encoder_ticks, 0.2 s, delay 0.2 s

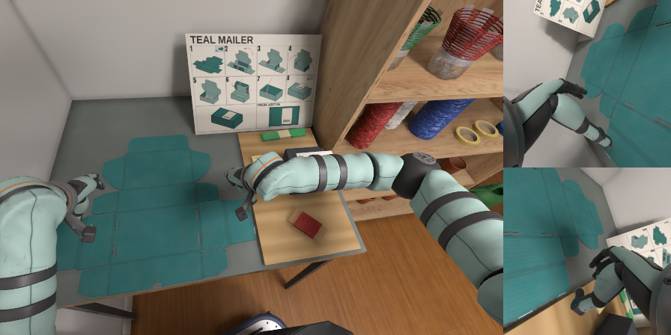R joints 63 40 -64 105 70 -98 87, 490 -86 87, -8 -16 -98, 96 26 -12, 30, tips 13 10 91, 13 69 91, 5 37 62. L joints 38 25 -6 95 61 -105 15, 572 245 123, 9 24 -97, -84 53 6, 81, tips 13 10 103, 18 -89 104, 3 -90 105. Torso joints 296. Base. Camera 230 78 654, 47 -32 -82, -43 -90 11
2765,2504,1317,3244,2846,933,3040,30,13,10,91,13,69,91,5,37,62,2484,2337,1981,3125,2743,848,2224,81,13,10,103,18,-89,104,3,-90,105,296,0,0,2048

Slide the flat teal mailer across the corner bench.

2732,2477,1302,3189,2777,994,3002,30,13,10,91,13,69,91,5,37,62,2455,2390,1998,3019,2718,992,2054,81,13,10,103,18,-89,104,3,-90,105,296,0,0,2048
